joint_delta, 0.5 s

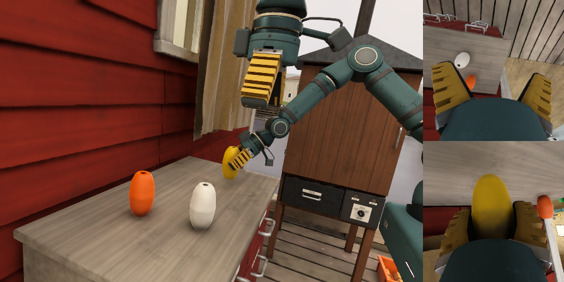R joints 2 40 3 107 -30 -6 -5, 661 -105 95, 63 35 -70, -49 87 0, 56. L joints 3 11 -2 92 -20 76 0, 499 319 317, 0 0 -100, 0 100 0, 87. Torso joints 116. Camera 424 701 335, 36 -91 -21, -91 -39 13

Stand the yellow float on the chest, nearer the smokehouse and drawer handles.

R505491471560463441516489 L500499500501500499500501
